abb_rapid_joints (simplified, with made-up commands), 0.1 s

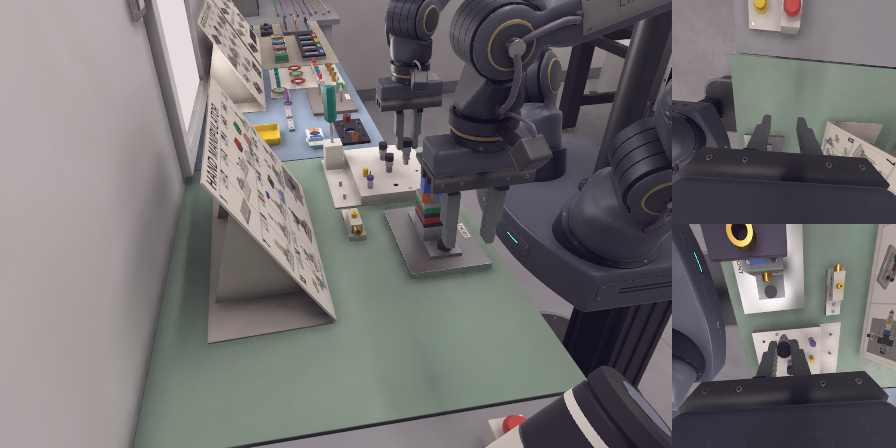R joints -39 17 -11 115 -17 59 129, 347 -84 921, 0 0 -100, 100 0 0, 18. L joints -14 4 -19 103 -20 73 -89, 380 306 983, 0 0 -100, 100 0 0, 36. Torso joints 430. Base. Camera 587 753 1323, -10 -82 -56, -99 14 -4
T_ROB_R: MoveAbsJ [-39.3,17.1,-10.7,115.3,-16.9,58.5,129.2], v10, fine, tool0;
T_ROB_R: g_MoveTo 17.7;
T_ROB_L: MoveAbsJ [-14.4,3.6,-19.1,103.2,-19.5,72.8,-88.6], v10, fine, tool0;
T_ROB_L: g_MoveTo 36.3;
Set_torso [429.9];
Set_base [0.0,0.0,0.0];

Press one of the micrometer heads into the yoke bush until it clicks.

T_ROB_R: MoveAbsJ [-44.2,17.2,-8.3,109.4,-15.0,66.1,134.2], v300, fine, tool0;
T_ROB_R: g_MoveTo 0.0;
